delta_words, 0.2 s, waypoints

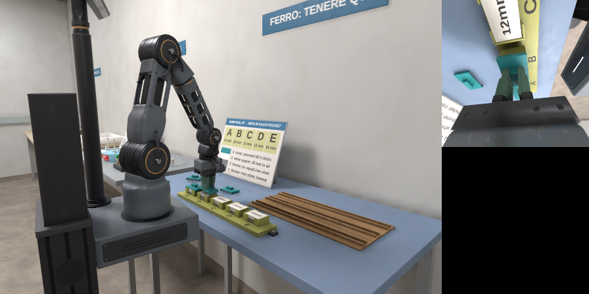R -54 324 1052, -4 100 6, -79 0 -62, 13. Base. Camera 395, 0 17 99, 100 2 0

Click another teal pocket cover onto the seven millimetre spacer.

R down 4 close 7
